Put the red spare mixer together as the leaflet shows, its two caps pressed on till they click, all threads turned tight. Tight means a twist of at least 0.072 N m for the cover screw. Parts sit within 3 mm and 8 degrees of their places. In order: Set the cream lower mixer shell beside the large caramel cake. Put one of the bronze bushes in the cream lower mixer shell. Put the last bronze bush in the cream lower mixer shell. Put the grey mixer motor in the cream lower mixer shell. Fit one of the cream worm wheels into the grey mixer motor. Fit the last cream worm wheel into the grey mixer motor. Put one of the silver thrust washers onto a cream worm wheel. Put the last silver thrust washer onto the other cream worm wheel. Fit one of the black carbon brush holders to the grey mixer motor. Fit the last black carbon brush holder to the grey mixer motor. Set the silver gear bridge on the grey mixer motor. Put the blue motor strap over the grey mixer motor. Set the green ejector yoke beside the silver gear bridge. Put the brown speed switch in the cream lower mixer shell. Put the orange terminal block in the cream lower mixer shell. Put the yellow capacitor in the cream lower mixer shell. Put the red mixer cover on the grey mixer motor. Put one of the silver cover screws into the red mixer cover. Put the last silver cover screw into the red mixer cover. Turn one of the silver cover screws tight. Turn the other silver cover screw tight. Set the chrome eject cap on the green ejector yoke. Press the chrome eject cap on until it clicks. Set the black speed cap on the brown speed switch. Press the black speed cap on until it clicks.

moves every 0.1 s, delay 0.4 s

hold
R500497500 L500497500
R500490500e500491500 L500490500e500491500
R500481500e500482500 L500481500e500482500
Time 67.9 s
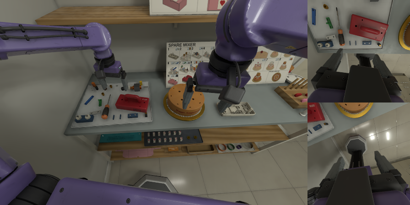C551 R536567301500600500599500488094e606522256 L454593348500600500599500488094e408520281 E507551

R500474499e500474500 L500473500e500474500
R500471499e500472499 L500471499e500472500
R500473499e500472500 L500473500e500472500
R500480500e501478501 L500480500e500477501
hold
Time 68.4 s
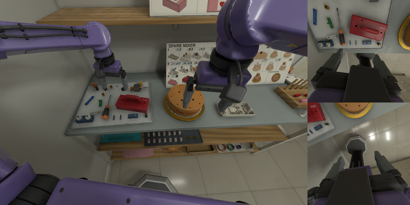C551 R536566301500600500599500488094e606522255 L454592348500600500599500488094e408519280 E507551

hold
hold
hold
hold
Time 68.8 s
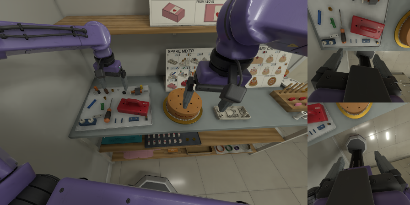C551 R536567301500600500599500488094e606522256 L454592348500600500599500488094e408520281 E507551

R510499498
R522500497
R538500496
R551500494e531523476
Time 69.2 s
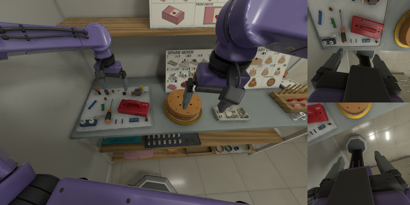C551 R536567301500600500599500488094e606523256 L454593348500600500599500488094e408520281 E507551

R558500493e535529474
R561500492e535536476
R562500492e532538476
R562500493e528537475
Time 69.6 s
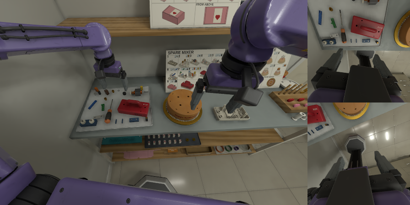C551 R544567300500600500599500488094e610525252 L454593348500600500599500488094e408520281 E507551

R562500493e523535474
R560500493
R552500493
R541500495
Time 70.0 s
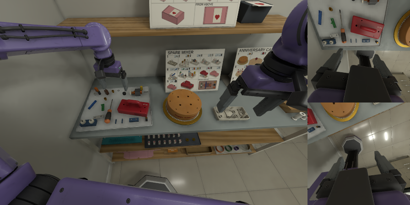C551 R564567298499600500599501488094e622536244 L454593348500600500599500488094e408520281 E507551

R525499497
hold
hold
hold
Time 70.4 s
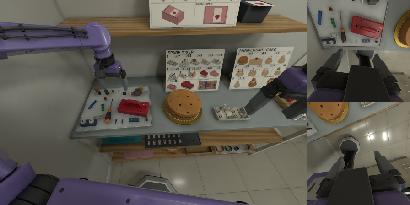C551 R581567296499600500599501488094e629547236 L454592348500600500599500488094e407520281 E507551

R500500500
hold
B500500498
B500500491
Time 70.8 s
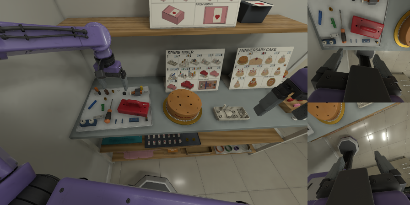C551 R588567295500600500599500488094e630550233 L454592348500600500599500488094e408520281 E507551

B499500480
L501500500 B498500469
B498500460
R502500498 B498500451
B497500443
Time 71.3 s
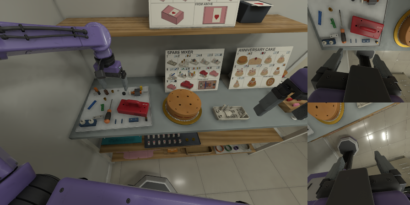C551 R588567295500600500599500488094e630550233 L454592348500600500599500488094e408520281 E507551

L501500500 B497500437
B497500431
B497500426
R501500499 B496500422
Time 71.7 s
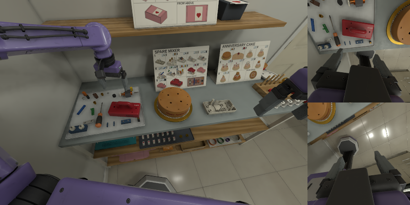C551 R588567295500600500599500488094e630550230 L454592348500600500599500488094e409520282 E507551

B496500421
B496500420
L500499500 B496500420
L500500500 B496500422
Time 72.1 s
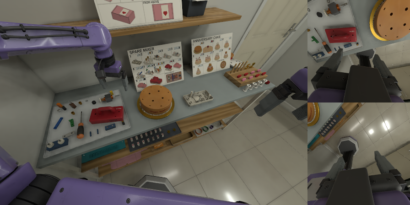C551 R588567295500600500599500488094e630550233 L455593348500600500599500488094e408520281 E507551

B496500425
B497500430
B497500436
B497500443
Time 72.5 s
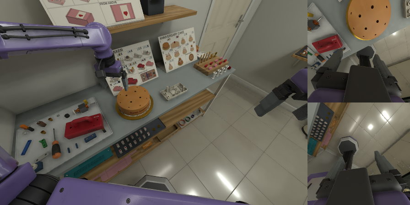C551 R588567295500600500599500488094e630550233 L455592348500600500599500488094e408520281 E507551

B497500451
B498500460
L498500500 B499500469
R498500501 L498500500 B499500479
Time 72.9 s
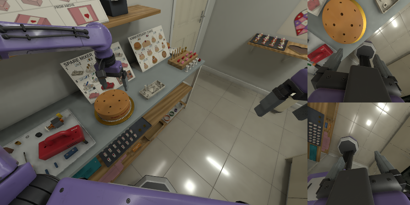C551 R588567295500600500599500488094e630550233 L455592348500600500599500488094e408520281 E507551

B499500490
R498500501 L498500500 B504500497
B517500497
B532500495
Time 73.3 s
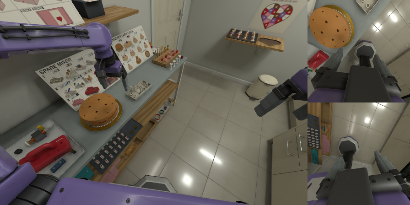C551 R588567295500600500599500488094e630550232 L455592348500600500599500488094e409520282 E507551

B545500492
R502503509 B553500491
B555500489
B551500490
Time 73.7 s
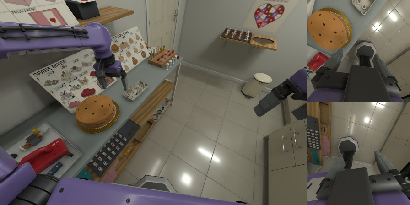C550 R588567295500600501599500488094e631550235 L454592349500600501599500488094e408520283 E507551

L499498496 B542500491
B528500494
B512500497
B502500505
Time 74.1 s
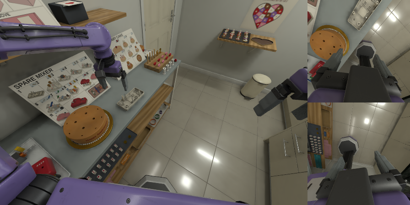C551 R588567295500600500599500488094e630550232 L454593348500600500599500488094e408519279 E507551

B499500517
B499500531
R498500502 B500500543
L498502503 B500500554
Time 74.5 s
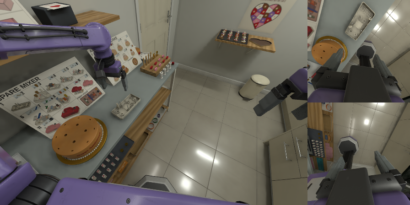C551 R588567295500600499599500488094e630550231 L454593348500600499599500488094e407519279 E507551

R498500503 B500500562
B500500569
L498499497 B500500573
B500500576
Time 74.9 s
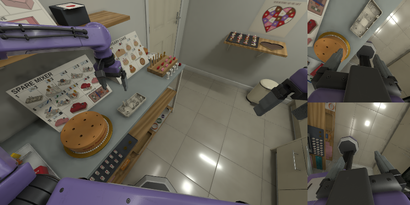C550 R588567295500600500599500488094e630550234 L454592348500600500599500488094e407520281 E507551

B500500576
B500500573
B500500568
B500500561
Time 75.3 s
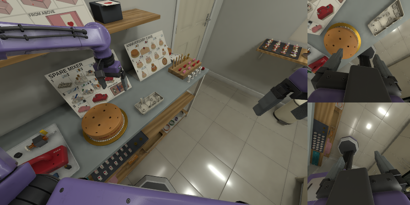C551 R587567295500600500599500488094e630549234 L454592348500600500599500488094e407520281 E507551

B500500553
R501500499 L501499500 B500500542
B500500530
B500500517
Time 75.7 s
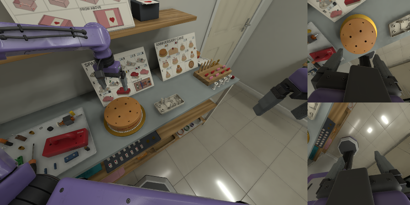C551 R587567295500600500599500488094e630549233 L454593348500600500599500488094e407520280 E507551

R502500499 L503500500
hold
hold
hold
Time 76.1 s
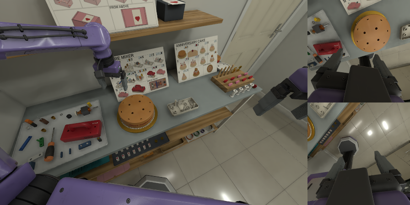C551 R587567295500600500599500488094e630549233 L454592348500600500599500488094e408520280 E507551

hold
hold
E506501
E527505
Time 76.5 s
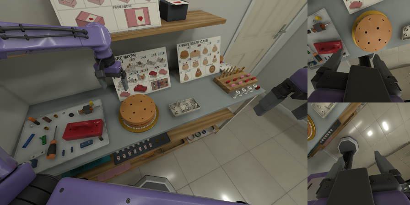C551 R588567295500600500599500488094e630550233 L454592348500600500599500488094e408519281 E507551

E556510
E580514
E586515
E568512
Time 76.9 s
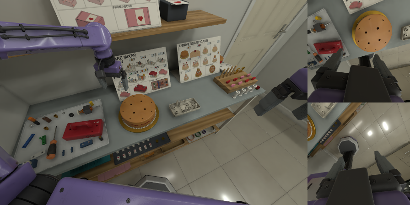C551 R588567295500600500599500488094e630550233 L454593348500600500599500488094e408519281 E507551

hold
hold
hold
hold
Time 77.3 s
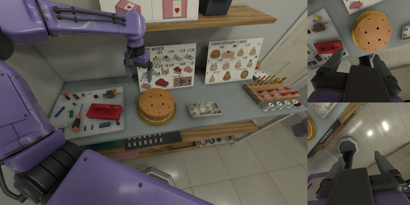C553 R602566268500600500592500461094e625549197 L489592357500600500592500461094e425519305 E523554

hold
hold
hold
L500500499
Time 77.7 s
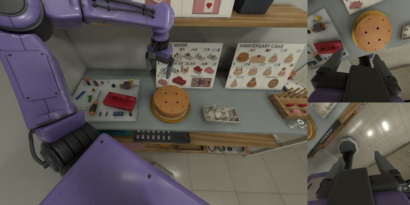C555 R606566254500600500586500449094e619548181 L506591358500600500586500449094e436518315 E531555

L500503497499500500500e497504504
L499507493496501500500e493511510
L498512489493502500500e487520517
L496516485491502499500e481530523
L492518484490501498500e474540526
L486517487491499498500e467549526
L478516492492497497500e461557522
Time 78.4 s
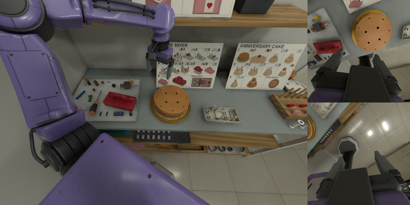C555 R606566254500600500586500448094e619548181 L506592357500600499586500449094e435519316 E531555

L469514500495493497500e455562515
L459513508497489497500e452564506
L448512516501485498500e451561495
L438512521503481500500e451558485
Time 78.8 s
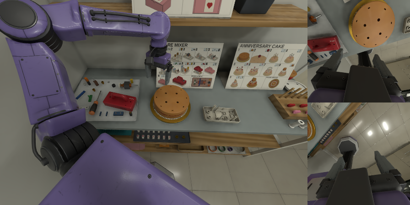C555 R606566254500600500586500448094e619548181 L504597352501599488585493447094e427531324 E531555

L431511523506478503500e452551476
L427509523507476505500e457541471
L428507520508477506500e463530468
L435504515507480507500
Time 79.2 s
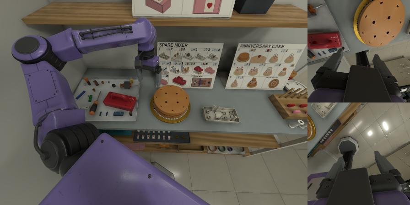C555 R606566254500600500586500448094e619548180 L492602353506599484589487457094e412552327 E531555

L447502510506484507500
L463501506504489505500
L480500503502494503500
L492500501501497502500
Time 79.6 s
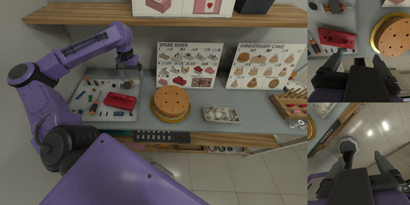C555 R606566254500600500586500448094e619548180 L469605361506600493598493481094e397567319 E531555

hold
L500500500
hold
hold
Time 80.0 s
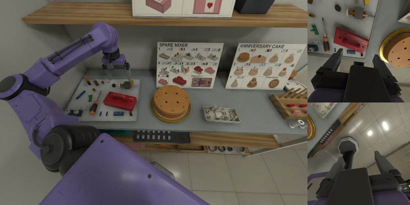C555 R606565254500600500586500448094e619548181 L454606363501600499600499495094e391571312 E531555

L501510501500500500460
L503521501500500500460
L505536502500500500460
L508545504500499500468
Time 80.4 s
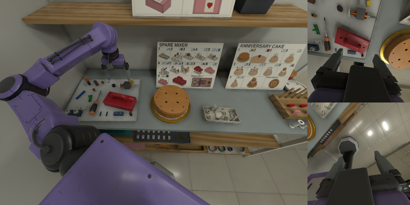C555 R606565254500600500586500448094e619548181 L453606364500600500600500497094e391571312 E531555

L514553507
L522555510
L534546516501499499500
L543537521501499499500
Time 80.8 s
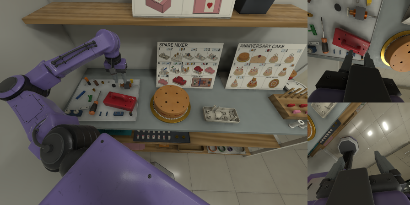C555 R606565254500600500586500448094e619548181 L454613364500600500600500497023e391572312 E531555

L541535520
L532539515501499499500
L519538508
L510532504
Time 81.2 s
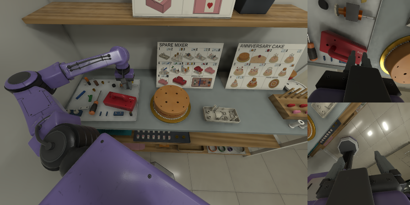C555 R606565254500600500586500448094e619548181 L462630368500600500600500499022e395571316 E531555

L504520502
L501510500
L501503500500500500500
hold
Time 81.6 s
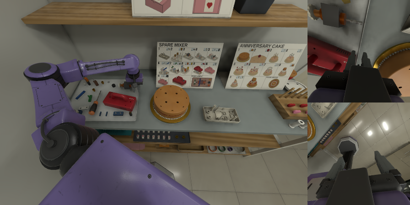C555 R606566254500600500586500448094e619548180 L472643373500600500600500500022e404570325 E531555

L500500500
hold
L499501501500500500494
L497503503
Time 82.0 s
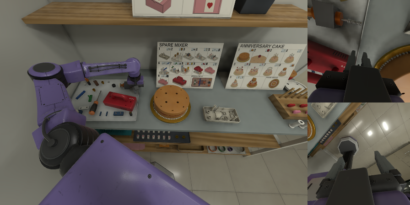C555 R606565254500600500586500448094e619548181 L473646373500600500600500500022e405570327 E531555

L497508503
L498516502
L499521501e503507503
L500521500e503507503
L500516500e502505502
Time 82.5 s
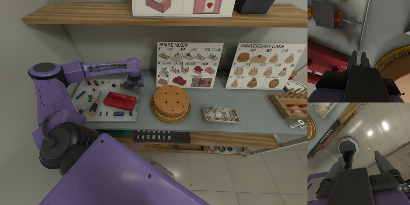C555 R606565254500600500586500448094e619548181 L472647373500600500600500500016e406570327 E531555

Le501502501
hold
hold
hold
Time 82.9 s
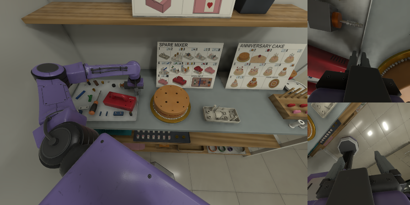C555 R606565254500600500586500449094e619548181 L472652374500600500600500500016e407572328 E531555

L500500500500500500484
hold
hold
hold
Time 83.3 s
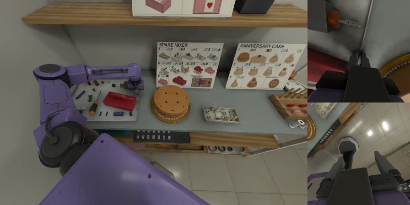C555 R606565254500600500586500448094e619548181 L472655374500600500600500500016e407572328 E531555

hold
hold
L501500500
L502500500
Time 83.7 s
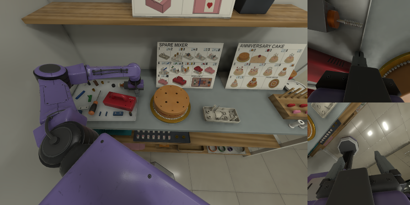C555 R606565254500600500586500448094e619548181 L472655374500600500600500500003e407572328 E531555

L505500500
L508500500
L512500500
L514500500
L515500500
L515500499
L515500499
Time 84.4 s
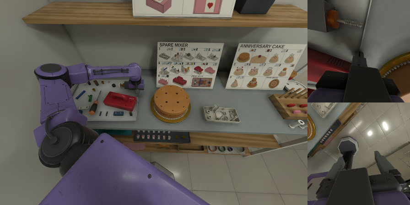C555 R606565254500600500586500448094e619548181 L473655374500600500600500500003e408572329 E531555

L515500499
L513500500
L512500500
L509500500
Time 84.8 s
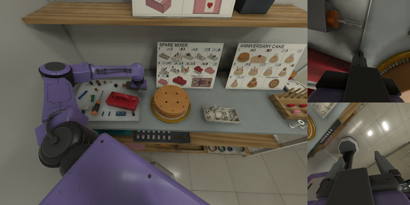C555 R606565254500600500586500448094e619548181 L477655374500600500600500500003e411572331 E531555

L507500499
hold
hold
hold
